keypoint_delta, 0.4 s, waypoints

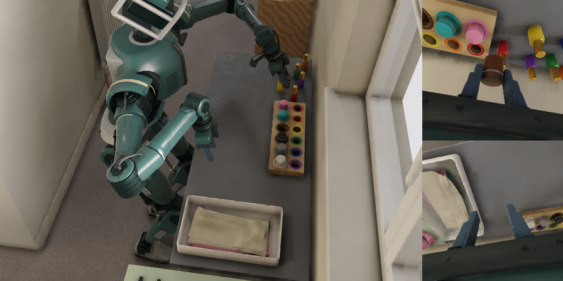R 2 1197 1023, 21 98 -2, 10 0 100, 46. L 294 1268 1452, 46 89 -7, 16 -1 99, 33. Base. Camera 1399, 0 75 67, 100 0 0

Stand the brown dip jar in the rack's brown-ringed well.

R500500500 L482507357493500446496500513 B500500500
